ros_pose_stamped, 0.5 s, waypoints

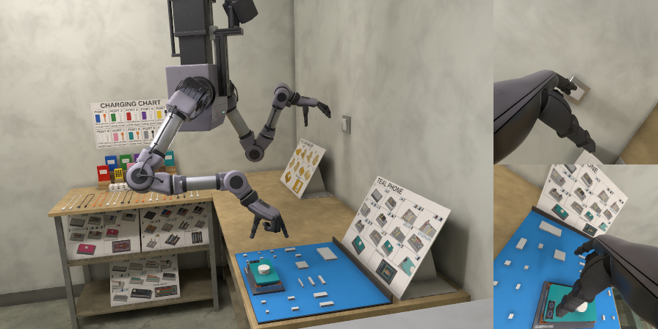R 314 -351 135, 0 1 -100, 100 3 0, 71, tips 15 -12 123, 26 105 125, 5 44 74, -11 40 66, -27 37 59. L 480 345 444, 35 24 -91, -93 1 -35, 96, tips 15 12 123, 26 -105 124, 5 -106 125, -16 -106 122, -40 -102 103. Base. Camera 474 -1578 665, -18 96 -22, 98 17 -5
right_pose: {position: {x: 0.3140, y: -0.3505, z: 0.1353}, orientation: {x: -0.697, y: -0.717, z: -0.001, w: 0.003}}
right_gripper: {position: 0.0712}
right_thumb: {thumb_x: 0.0153, thumb_y: -0.0120, thumb_z: 0.1231}
right_index: {index_x: 0.0258, index_y: 0.1048, index_z: 0.1246}
right_middle: {middle_x: 0.0050, middle_y: 0.0437, middle_z: 0.0741}
right_ring: {ring_x: -0.0113, ring_y: 0.0401, ring_z: 0.0660}
right_little: {little_x: -0.0270, little_y: 0.0375, little_z: 0.0592}
left_pose: {position: {x: 0.4801, y: 0.3451, z: 0.4443}, orientation: {x: -0.701, y: 0.679, z: -0.042, w: 0.212}}
left_gripper: {position: 0.0960}
left_thumb: {thumb_x: 0.0150, thumb_y: 0.0120, thumb_z: 0.1231}
left_index: {index_x: 0.0259, index_y: -0.1054, index_z: 0.1244}
left_middle: {middle_x: 0.0050, middle_y: -0.1062, middle_z: 0.1253}
left_ring: {ring_x: -0.0161, ring_y: -0.1063, ring_z: 0.1217}
left_little: {little_x: -0.0397, little_y: -0.1020, little_z: 0.1032}
base: {forward: 0.0000, left: 0.0000, turn_left: 0.000}

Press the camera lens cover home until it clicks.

right_pose: {position: {x: 0.3290, y: -0.3439, z: 0.1433}, orientation: {x: -0.707, y: -0.707, z: -0.001, w: 0.003}}
right_gripper: {position: 0.0713}
right_thumb: {thumb_x: 0.0154, thumb_y: -0.0121, thumb_z: 0.1232}
right_index: {index_x: 0.0255, index_y: 0.1050, index_z: 0.1245}
right_middle: {middle_x: 0.0050, middle_y: 0.0437, middle_z: 0.0742}
right_ring: {ring_x: -0.0114, ring_y: 0.0401, ring_z: 0.0662}
right_little: {little_x: -0.0271, little_y: 0.0375, little_z: 0.0593}
left_pose: {position: {x: 0.4802, y: 0.3453, z: 0.4442}, orientation: {x: -0.702, y: 0.678, z: -0.045, w: 0.213}}
left_thumb: {thumb_x: 0.0150, thumb_y: 0.0119, thumb_z: 0.1231}
base: {forward: 0.0001, left: -0.0002, turn_left: 0.001}
